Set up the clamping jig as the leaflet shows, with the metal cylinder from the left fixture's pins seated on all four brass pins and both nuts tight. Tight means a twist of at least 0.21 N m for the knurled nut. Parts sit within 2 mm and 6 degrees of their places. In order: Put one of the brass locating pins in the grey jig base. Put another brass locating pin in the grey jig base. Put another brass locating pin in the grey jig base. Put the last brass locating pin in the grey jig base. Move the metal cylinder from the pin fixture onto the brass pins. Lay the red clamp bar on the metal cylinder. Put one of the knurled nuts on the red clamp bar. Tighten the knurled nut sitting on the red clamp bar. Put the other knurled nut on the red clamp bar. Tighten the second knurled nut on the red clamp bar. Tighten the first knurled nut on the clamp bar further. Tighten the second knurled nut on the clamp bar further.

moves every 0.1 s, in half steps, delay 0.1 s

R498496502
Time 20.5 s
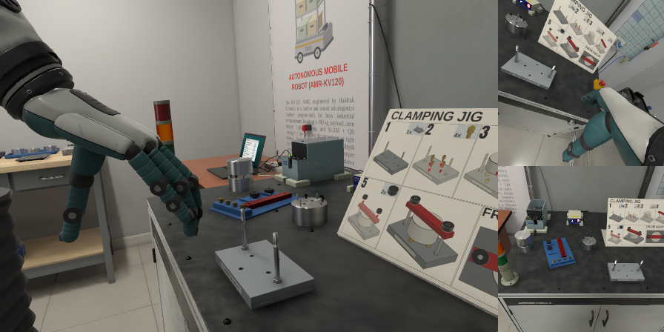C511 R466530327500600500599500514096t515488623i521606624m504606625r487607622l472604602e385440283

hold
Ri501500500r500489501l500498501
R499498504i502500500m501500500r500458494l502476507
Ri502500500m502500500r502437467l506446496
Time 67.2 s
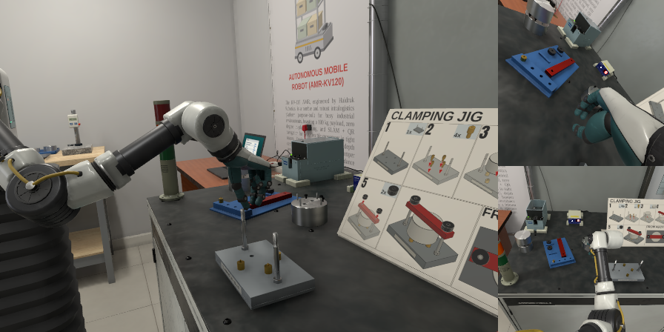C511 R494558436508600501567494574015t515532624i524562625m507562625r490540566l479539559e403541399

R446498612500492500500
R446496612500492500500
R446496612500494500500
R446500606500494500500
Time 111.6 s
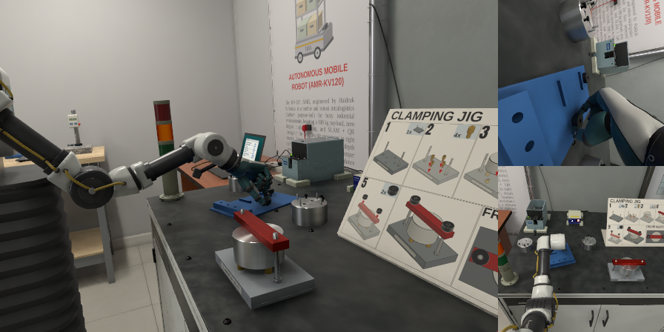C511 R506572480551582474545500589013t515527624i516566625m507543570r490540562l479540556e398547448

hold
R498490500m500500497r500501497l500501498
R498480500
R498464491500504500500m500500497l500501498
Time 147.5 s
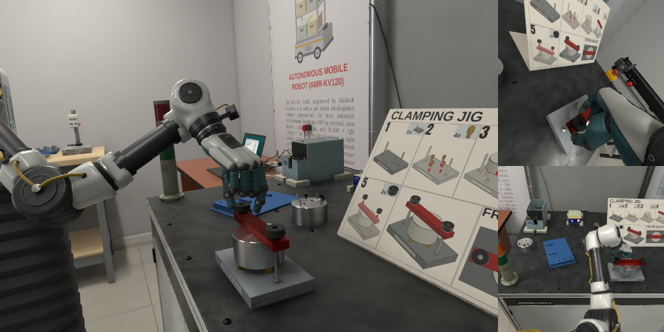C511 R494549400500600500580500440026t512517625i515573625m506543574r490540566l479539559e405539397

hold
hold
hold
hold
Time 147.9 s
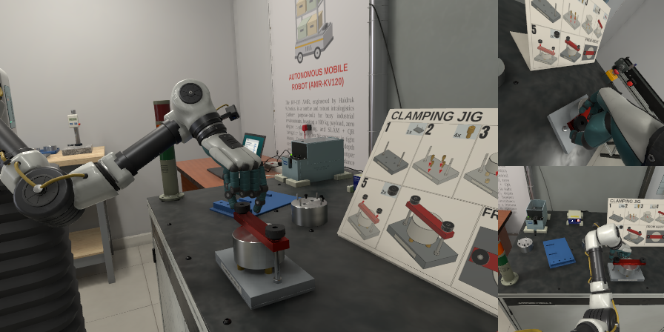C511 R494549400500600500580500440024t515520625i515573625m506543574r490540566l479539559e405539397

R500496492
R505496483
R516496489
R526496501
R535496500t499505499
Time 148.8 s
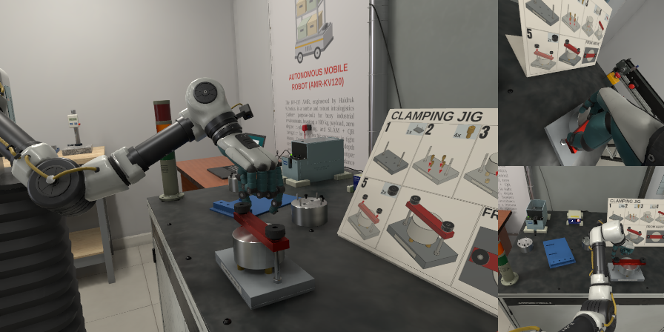C511 R502550395500600501580501439024t521519624i515573625m506543574r490540566l479539559e409535398

R455496467t492505499
R438496492t494499500
R438496517t498496500
R463496544t501494501
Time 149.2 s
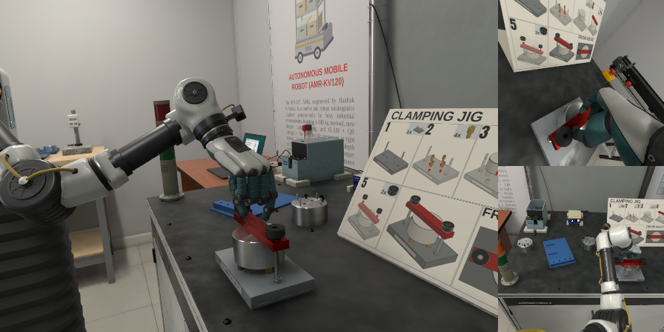C511 R495550389500600500579500439017t513527623i515573625m506543574r490540566l479539559e403535388

R493496558500492502500t502495501
R508498546500458502500
R507498520500420500500t501498500
R498496498500396500500
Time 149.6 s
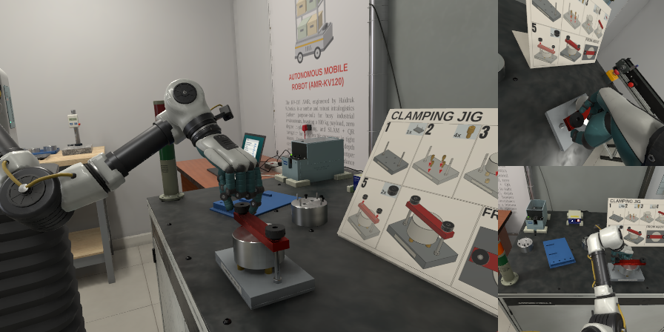C511 R492550399500600500585500447022t514521624i515573625m506543574r490540566l479539559e402538391

R494494497502390500500
R496494501502398500500
R499494506502406498500
R501494506502412498500
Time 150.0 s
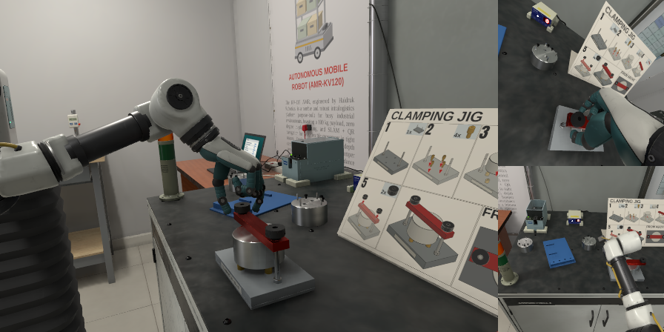C511 R492550398499600499599501515023t515520624i515573625m506543574r490540566l479539559e395521367

R502494502502414498500
R502496500502414500500
R500496500500414500500
R498496502500412500500
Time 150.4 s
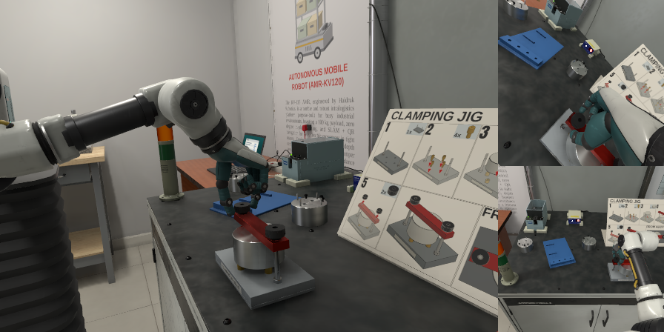C511 R492550398500600500574501567023t515520624i515573625m506543574r490540566l479539559e399516366

R497496504500416500500
R497496506500430500500
R497496504500448500500
R496496501500468500500
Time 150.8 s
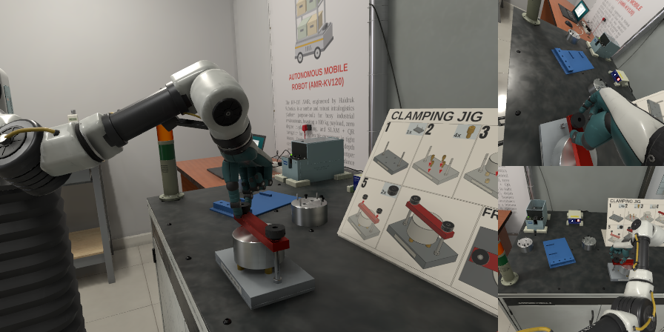C511 R493550399500600500528500596023t515520624i515574625m506543574r490540566l479539559e411518381

R494496499500482500500
R494496499498494500500
hold
hold
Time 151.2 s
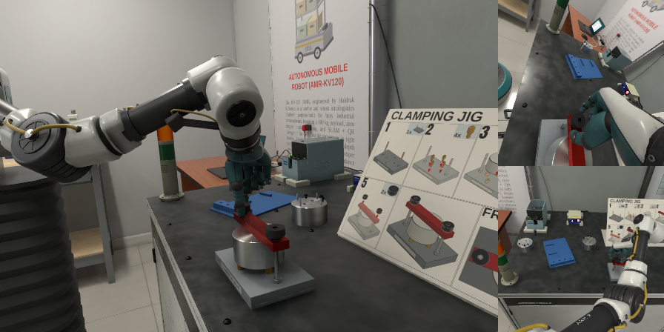C511 R493550399500600501512499599023t515520624i515573625m506543574r490540566l479539559e416515387

hold
hold
R496494501
R494494501
hold
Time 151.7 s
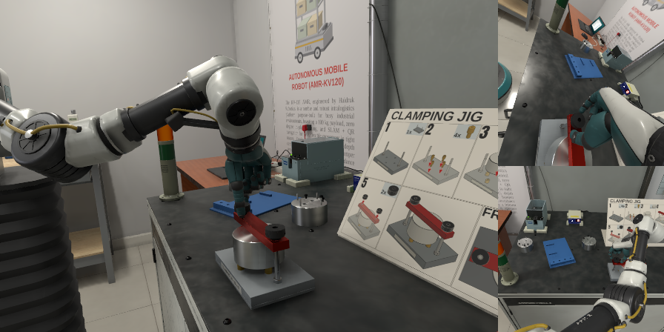C511 R493550399500600500513500599023t515520624i515573625m506543574r490540566l479539559e416516387

hold
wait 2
Rt500505500i500496500
hold
Rt500505500i500496500
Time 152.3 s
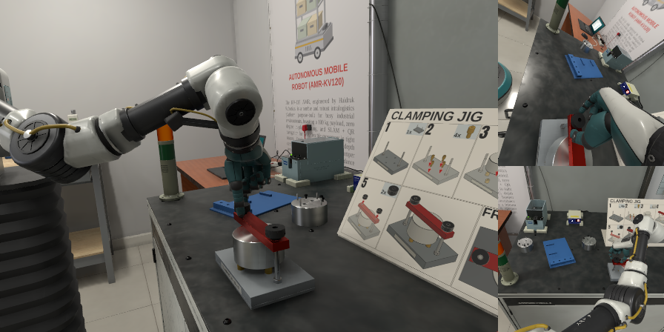C511 R492550399500600500513500599020t515522624i515572625m506543574r490540566l479539559e416516387

Rt500504500i500496500
Rt500504500i500496500
Rt500499500i500496500
Rt500501500i500499500
Rt501514497i502488497m500500498r500500499l500500499
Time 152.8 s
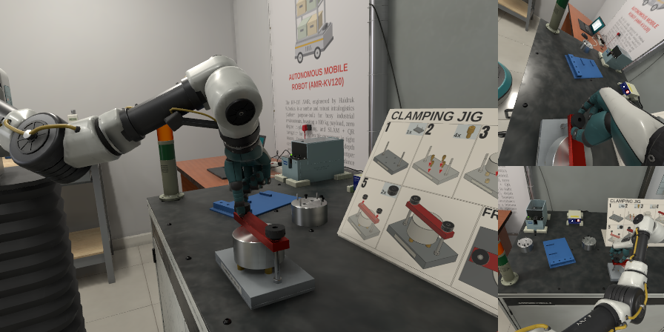C511 R492549399500600500513500599015t515525624i515568625m506543574r490540566l479539559e416516387

Rt503527491i504476491m500500497r500500497l500500497
Rt504535486i506468486m500500497l501500497
Rm500500497r500500497
R496494501500498498500i506468486m500500497r500500497l501501498
Rm500500497l501501498
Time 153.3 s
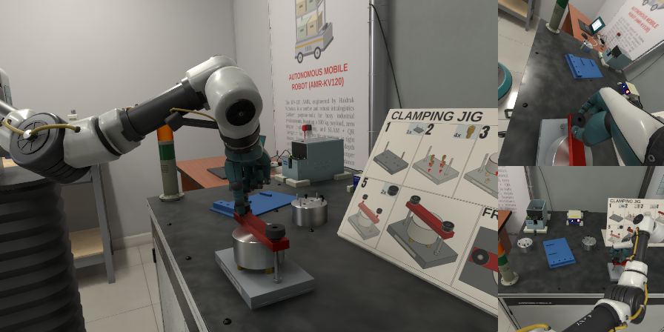C511 R492550399500600500513500599012t515528624i515566625m507543571r490540563l479539556e416516387

Rm500500497r500500497l500500498
Rm500500497l500500498
Rm500500497r500501497l500500498
R496496501500506500500
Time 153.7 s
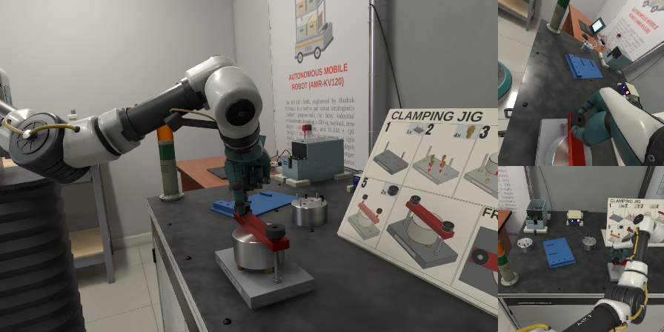C511 R492550399501600500512500599012t515528624i515566625m507544567r490540560l479540554e416516387

R496496501500518500500m500501498r500501498l500501498
R496496501500530500500
R496496501500542500500
R496496501500548500500t504534486m500501499r500501499l500501499
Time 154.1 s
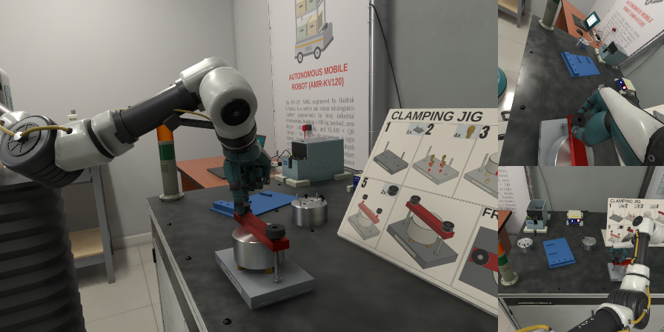C511 R492550399500600500522500597012t514528624i516566625m507544564r490541557l478541552e412517383

R496496501500550500500
R496496501500548498500
R496496501500548498500t506533486r499502499
R496494499500548500500
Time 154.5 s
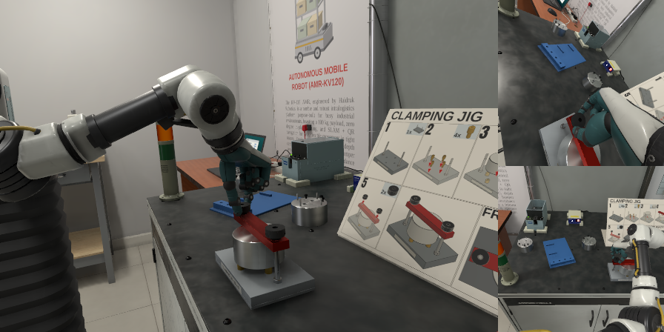C511 R492550399500600500553500585012t513528624i516566625m507545563r490542556l478542551e404517372

R498494500502550500500
R498494502502550500500t508533486
R498494502500550498500
R496496501500550498500
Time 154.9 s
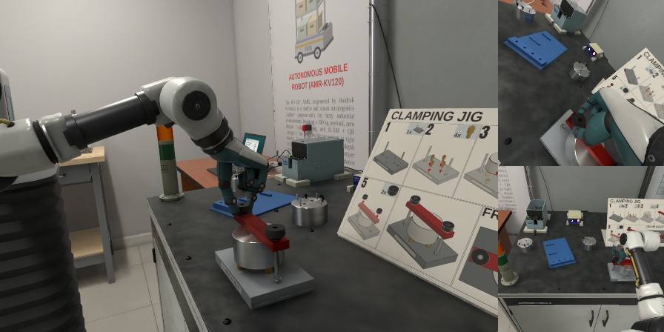C511 R492550399500600500577500563012t513529624i516566625m507545563r490543555l478542551e397514365

R496494501500548500500
R496494501500550500500
R498496502500550500500
R496494501500550500500
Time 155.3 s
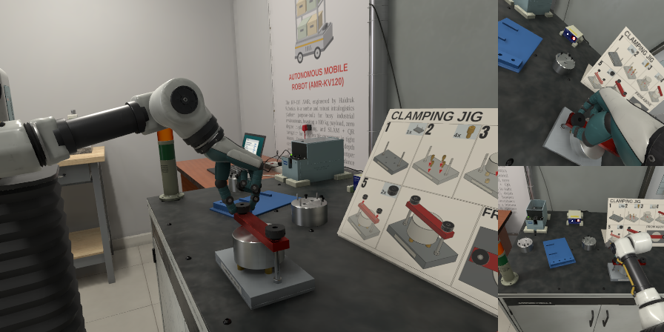C511 R492550398500600500595500530012t514529624i516566625m507545563r490543555l478542551e394516363

R496494501500550500500
R498494502500550500500
R498494502500548500500
R496494501500550500500
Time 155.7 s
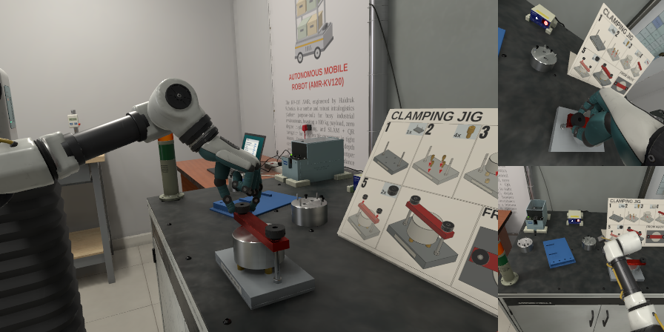C511 R492550398501600501600499501012t514529624i516566625m507545563r490543555l478542551e395523367

R496496501498548500500
R496496501498550502500
R496494501500550502500
R498494502500550500500
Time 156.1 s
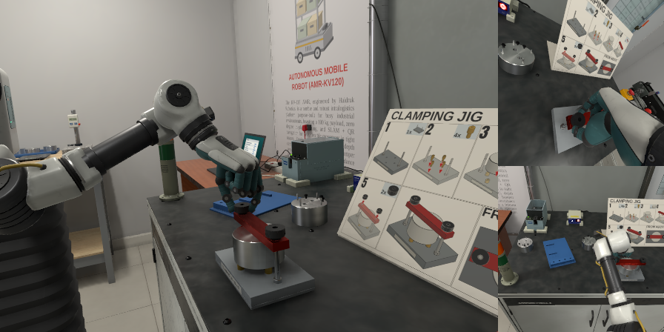C511 R492550398501600500595500469012t515529624i516566625m507545563r490543555l478542551e398534380

R496494501500548500500t507533486
R496494501498548500500
R496494501498548502500
R496494501498550502500
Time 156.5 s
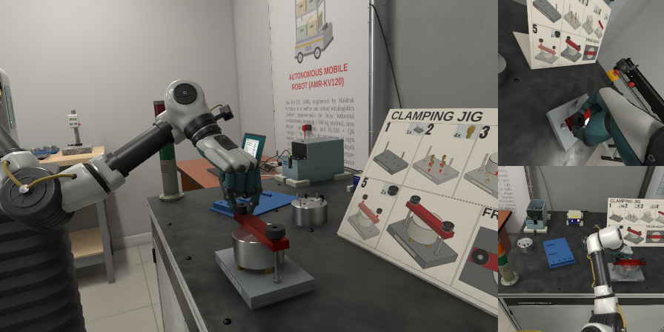C511 R492550398501600501579500439012t515529624i516566625m507545563r490543555l478542551e403539394

R496494501500550500500
R496494501500544500500
R496494501500530500500
R496494501500520500500
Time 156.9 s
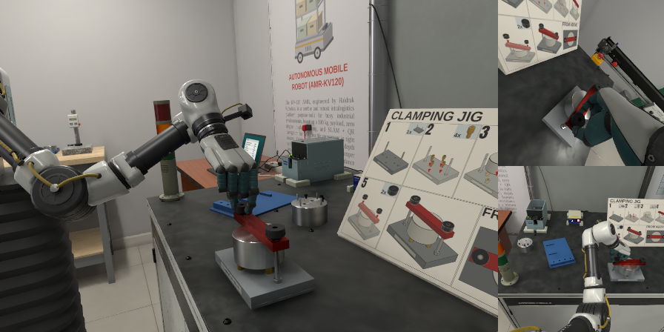C511 R492550399501600501556500417012t513529624i516566625m507545563r490543555l478542551e407540406

R496494501500516500500t510533486
R496494501500518500500
R496494501500518502500
R496494501500514500500
